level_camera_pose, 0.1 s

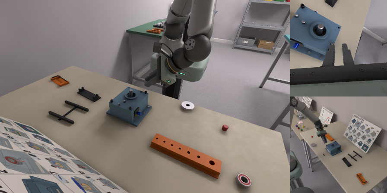R 23 302 518, -60 72 34, 5 -39 92, 17. Base. Camera 421, 2 59 81, 100 -4 0
R506575380440572534505461592017 B500500500

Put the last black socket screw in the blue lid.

R506576382438570536483443580019
